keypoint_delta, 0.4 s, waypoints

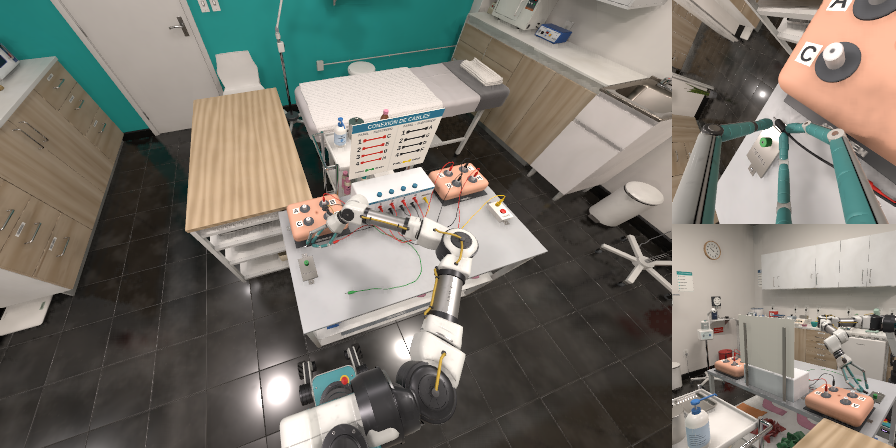R -108 906 486, -64 75 -16, 70 66 27, 17, tips 0 -26 200, 8 5 200, -7 4 200. Base. Camera 974, 0 84 55, 100 0 0

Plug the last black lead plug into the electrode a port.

R498491500514515505494494498i491499497m509499497 B500500500
